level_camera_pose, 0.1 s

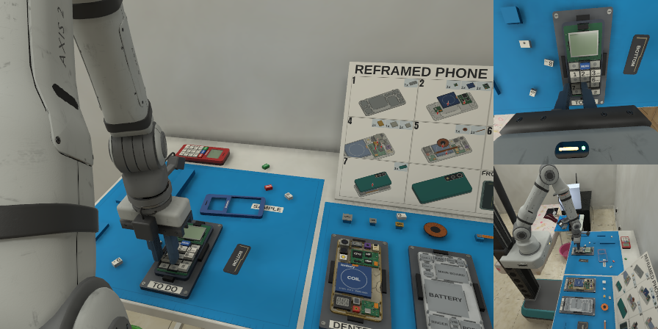R -173 485 468, 0 100 0, 97 0 -26, 21. Camera 518, -3 54 84, 100 6 0
R457621367500600500597500474021

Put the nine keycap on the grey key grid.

R457620367
